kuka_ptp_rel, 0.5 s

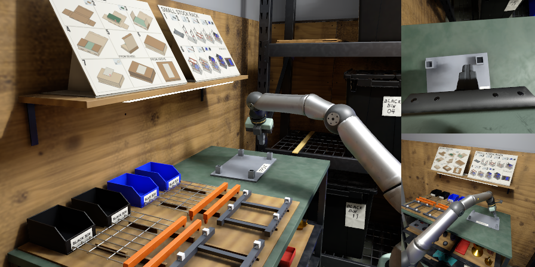R joints 30 44 12 49 -37 77 71, 635 -385 937, 2 -50 -87, -100 -3 0, 0. Torso joints 308. Base. Camera 176 1080 1319, 45 -86 -22, -89 -46 0

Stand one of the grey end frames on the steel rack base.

PTP_REL {A1 1.39, A2 1.84, A3 -1.15, A4 4.62, A5 -0.16, A6 -6.59, A7 1.38}
